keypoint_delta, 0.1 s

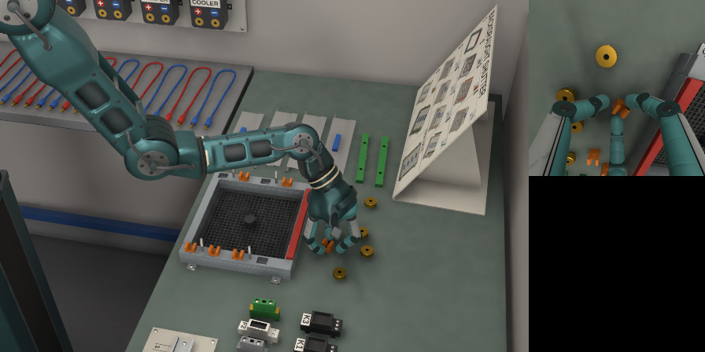R 93 999 938, 0 100 0, -87 0 49, 27, tips 0 -21 153, 19 11 152, -19 11 153. Base. Camera 1022, -2 66 75, 100 4 0

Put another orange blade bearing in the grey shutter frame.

R500500500489500506511500493t500503499i496498499m504498499 B500500500
